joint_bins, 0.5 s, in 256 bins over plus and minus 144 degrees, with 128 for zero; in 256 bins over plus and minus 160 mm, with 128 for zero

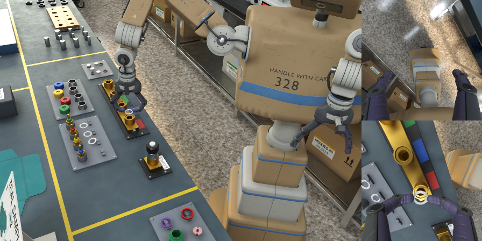R joints 28 132 -75 123 -38 12 -6, 81 -588 68, 0 -1 -100, -16 99 -1, 24, tips 0 -23 130, 0 18 131. L joints 121 -2 -90 105 -81 28 -70, 282 31 192, 0 0 -100, 0 -100 0, 126, tips 0 75 146, 0 -74 147. Torso joints 504. Base. Camera 1032 -276 828, -77 -10 -63, -15 99 4

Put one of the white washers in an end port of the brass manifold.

128 128 128 128 128 128 128 19 128 128 128 128 128 128 128 128 128 128 128 128 128 255 128 128 128 128 128 128 128 128 128 128
